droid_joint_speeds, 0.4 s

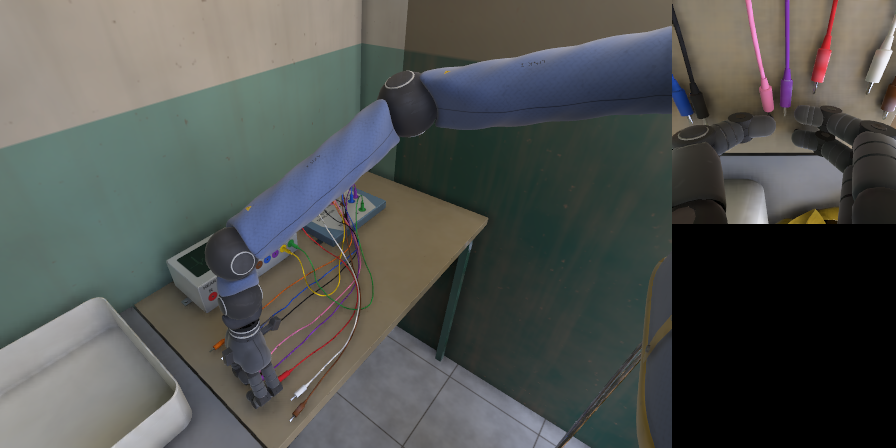R joints 76 0 -109 73 -62 -7 -8, 730 216 5, 0 11 -99, -99 15 1, 18, tips 0 -21 158, 15 20 160, -15 20 160. Torso joints 931. Base. Camera 309 452 778, 48 -64 -60, -81 -59 -2

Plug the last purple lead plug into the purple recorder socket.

[0.02, 0.10, -0.03, 0.12, 0.03, -0.01, 0.02, 0.87, 0.000, 0.000, 0.000, 0.000, 0.000, 0.000, 0.000, 0.000, 0.000, 0.001, 0.000, 0.000, 0.002]
